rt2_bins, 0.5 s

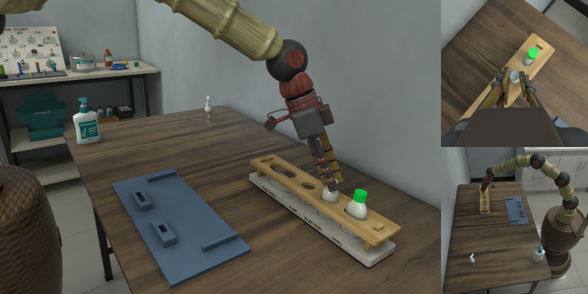R 737 -426 117, 29 -34 -89, -75 -67 1, 22. Base. Camera 201 -801 465, 49 76 -41, 84 -53 2

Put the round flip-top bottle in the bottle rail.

0 128 128 125 128 128 128 222 128 128 128
